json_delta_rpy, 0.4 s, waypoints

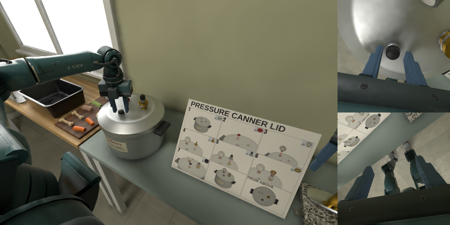R 393 -128 1156, 0 0 -100, -32 -95 0, 75. L 406 495 1043, 0 1 -100, 56 -83 -1, 38. Base. Head 35 38. Camera 100 49 1418, 65 45 -61, 57 -82 0

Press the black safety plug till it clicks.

{"right": {"position": {"x": 0.0, "y": 0.1, "z": 0.2}}, "left": {"position": {"x": -0.4, "y": 0.6, "z": 4.2}}, "base": {"forward": 0.0, "left": 0.1, "turn_left": 0.0}}
